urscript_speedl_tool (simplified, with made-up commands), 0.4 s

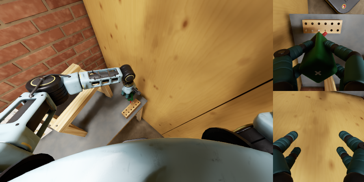R 9 38 327, 23 90 38, -85 -1 53, 78, tips 19 -47 131, 19 47 131, -19 47 131, -19 -47 131. L -46 582 319, 0 100 1, -68 1 -74, 16, tips 20 16 128, 19 -17 129, -19 -17 129, -19 17 129. Base. Camera 1596, 0 86 51, 100 0 0

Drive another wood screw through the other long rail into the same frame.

right: speedl(in_tool([0.000, 0.000, 0.000, 0.00, 0.00, 0.00]), a=5)
right: rq_move(78)
right: set_thumb([0.000, 0.000, 0.000])
right: set_index([0.000, 0.000, 0.000])
right: set_middle([0.000, 0.000, 0.000])
right: set_ring([0.000, 0.000, 0.000])
left: speedl(in_tool([0.002, 0.001, 0.024, 0.02, -0.01, 0.02]), a=5)
left: rq_move(252)
left: set_thumb([0.000, 0.000, 0.000])
left: set_index([0.000, 0.000, 0.000])
left: set_middle([0.000, 0.000, 0.000])
left: set_ring([0.000, 0.000, 0.000])
set_base([0.000, 0.000, 0.000])
